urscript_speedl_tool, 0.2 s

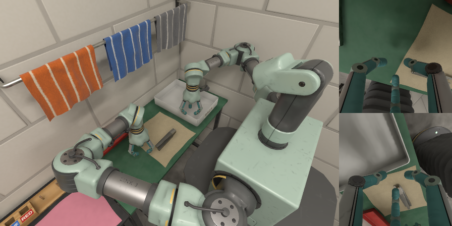R 92 691 688, -1 100 0, -6 0 -100, 44, tips 0 -30 146, 26 15 146, -26 15 147. L -150 732 475, 0 100 0, -22 0 98, 42, tips 0 29 147, 25 -15 147, -25 -14 147. Base. Camera 1625, -2 72 70, 100 3 0

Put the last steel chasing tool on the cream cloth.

speedl(in_tool([0.000, 0.000, 0.000, 0.00, 0.00, 0.00]), a=5) # right
rq_move(176) # right
set_thumb([0.000, 0.000, 0.000]) # right
set_index([0.000, 0.000, 0.000]) # right
set_middle([0.000, 0.000, 0.000]) # right
speedl(in_tool([0.104, -0.058, 0.001, 0.00, 0.00, 0.51]), a=5) # left
rq_move(180) # left
set_thumb([0.000, 0.000, 0.000]) # left
set_index([0.000, 0.000, 0.000]) # left
set_middle([0.000, 0.000, 0.000]) # left
set_base([0.000, 0.000, 0.00])
